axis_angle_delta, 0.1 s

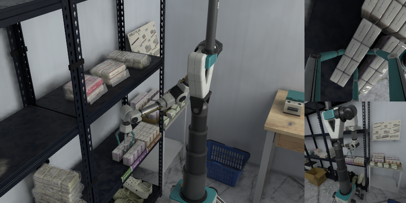R 476 129 731, 10 0 -99, -99 -1 -10, 68, tips 0 -40 200, 34 22 200, -34 22 200. Base. Camera -550 1659 2117, 41 -77 -49, -88 -47 0

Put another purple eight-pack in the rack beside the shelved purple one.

position: 0.0 -0.2 -1.0; rotation: 0.50 -0.87 0.01 0.3; gripper: 5.3; thumb: 0.0 2.6 -0.5; index: -1.5 -1.9 -0.5; middle: 1.7 -2.1 -0.5
base: 0.0 0.0 0.0
